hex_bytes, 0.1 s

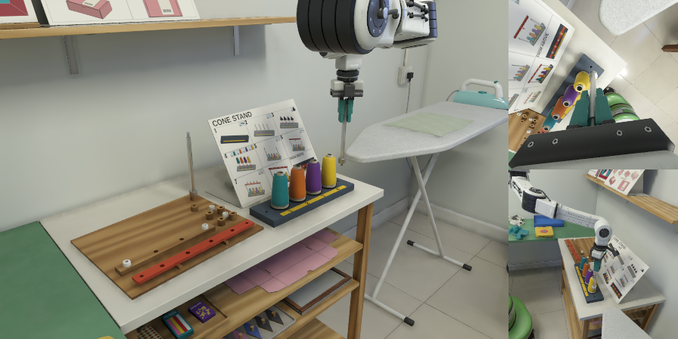R 288 341 1276, 0 100 0, 100 0 0, 14. Base. Camera 1396, -1 38 93, 100 2 0

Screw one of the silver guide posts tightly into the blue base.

803806872800800800FFF800800800
